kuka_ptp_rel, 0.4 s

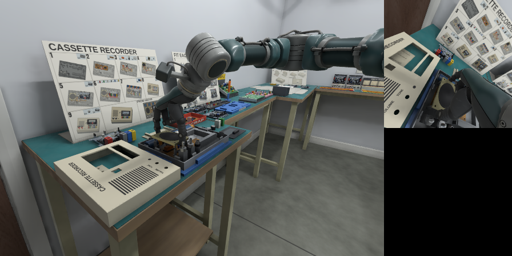R joints 93 36 -95 116 54 -81 83, 529 -26 65, -1 -1 -100, 100 1 -1, 54, tips 16 0 124, 15 94 125, 6 45 63, -11 42 56, -22 42 51. Torso joints 554. Base. Camera 180 279 253, 62 -70 -34, -74 -67 3

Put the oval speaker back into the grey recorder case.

PTP_REL {A1 -0.92, A2 -0.11, A3 -0.41, A4 -0.15, A5 -1.13, A6 0.41, A7 0.36}
GRIP(39.1)
